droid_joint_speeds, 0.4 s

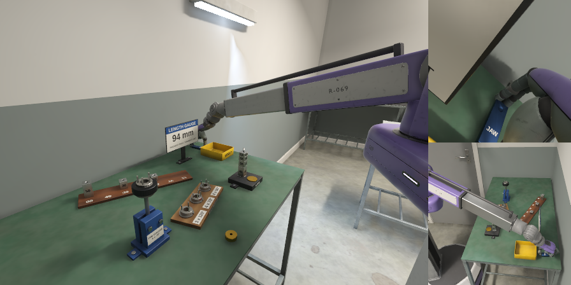R joints 40 76 294 21 -43 -35, 735 -499 15, 0 0 -100, 96 -28 0, 61, tips 15 9 122, 23 85 123, 6 85 123, -8 29 70, -16 30 60. Torso joints 709. Base. Camera 392 490 400, 23 -91 -33, -97 -25 1

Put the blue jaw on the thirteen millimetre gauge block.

[0.00, 0.07, -0.014, -0.03, -0.07, 0.03, 0.50, 0.000, 0.000, 0.000, 0.000, 0.000, 0.000, 0.000, 0.000, 0.000, 0.001, -0.003, -0.010, -0.001, 0.000, -0.007, 0.000, 0.000, 0.000, 0.000]
